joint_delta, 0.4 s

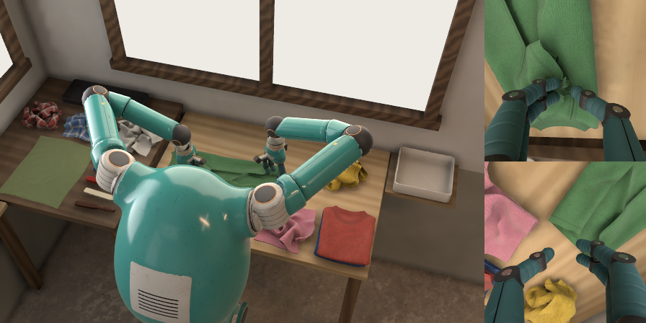R joints 110 66 -96 121 91 -69 27, 417 -160 859, 0 0 -100, 64 77 0, 30, tips 0 -24 146, 12 23 147, -12 23 147. L joints 98 64 -96 130 65 -69 79, 395 158 795, 17 1 -99, -95 26 -16, 15, tips 0 17 146, 12 -15 147, -12 -15 147. Torso joints 431. Base. Camera -854 -470 2407, 63 21 -75, 30 -95 -2

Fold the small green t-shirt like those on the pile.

Rt500500500i500500500m500500500 L499499499501498500502507t500504500i500496500m500496500 B500500500
